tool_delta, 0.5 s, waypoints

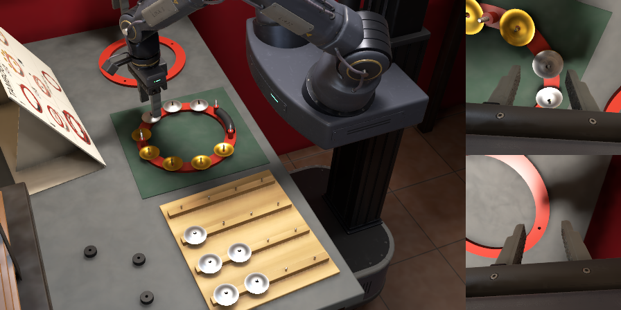R -301 855 1434, 0 100 0, -56 0 83, 44. L -191 904 1086, 0 100 0, -52 0 85, 56. Camera 1766, 0 70 71, 100 0 0

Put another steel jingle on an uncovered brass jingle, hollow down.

R500499500500500500500 L523398478500500504500
